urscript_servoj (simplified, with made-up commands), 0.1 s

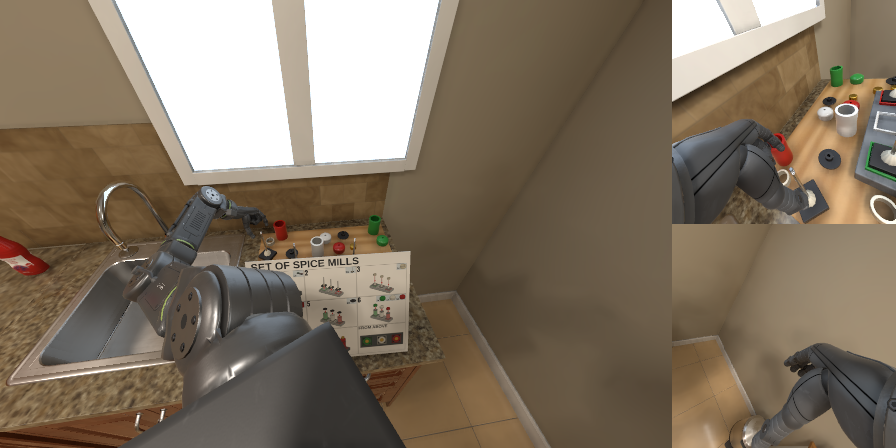R joints -9 133 44 118 111 -68 55, 428 -199 1472, 0 0 -100, 100 0 0, 81, tips 13 -10 103, 18 89 104, 3 90 105, -11 90 102, -24 88 86. L joints -42 46 69 63 92 -69 -33, 172 714 1071, 18 -30 -94, -85 -53 1, 39, tips 12 -4 105, 12 -75 105, 5 -37 62, -8 -34 56, -18 -32 50. Torso joints 941. Base. Head 58 42. Camera 95 73 1619, 39 63 -67, 85 -53 0
right: servoj([-0.1614, 2.3217, 0.7618, 2.0520, 1.9444, -1.1882, 0.9514])
right: rq_move(0)
right: set_thumb([0.013, -0.010, 0.103])
right: set_index([0.018, 0.089, 0.104])
right: set_middle([0.003, 0.090, 0.105])
right: set_ring([-0.011, 0.090, 0.102])
right: set_little([-0.024, 0.088, 0.086])
left: servoj([-0.7410, 0.8104, 1.1987, 1.0971, 1.6011, -1.2025, -0.5726])
left: rq_move(131)
left: set_thumb([0.012, -0.004, 0.105])
left: set_index([0.012, -0.075, 0.105])
left: set_middle([0.005, -0.037, 0.062])
left: set_ring([-0.008, -0.034, 0.056])
left: set_little([-0.018, -0.032, 0.050])
set_torso([0.941])
set_base([0.000, 0.000, 0.0000])
set_head([1.0135, 0.7270])

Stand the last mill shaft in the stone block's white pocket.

right: servoj([-0.1619, 2.3226, 0.7621, 2.0512, 1.9448, -1.1882, 0.9511])
left: servoj([-0.6259, 0.8059, 1.0965, 0.9478, 1.6002, -1.1479, -0.7072])
left: rq_move(130)
left: set_thumb([0.012, -0.005, 0.105])
left: set_ring([-0.008, -0.034, 0.055])
left: set_little([-0.017, -0.032, 0.051])
